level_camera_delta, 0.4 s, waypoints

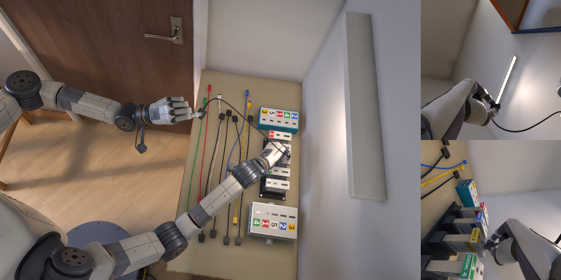R 313 1075 406, 75 66 -2, 23 -24 95, 0, tips 6 46 120, 17 59 127, 6 45 63, -10 43 56, -22 41 51. L -5 830 448, 97 13 21, -21 88 42, 0, tips 16 -38 124, 17 -56 126, 7 -45 63, -10 -43 56, -22 -41 51. Base. Camera 2000, 4 91 40, 100 -4 0

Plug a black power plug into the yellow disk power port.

R505508496498501503500t512521490i505467484m500500500r500500500l501499501 L504502500500500500500t503478491i503523489m500500500r500500500l500500500 B500500500
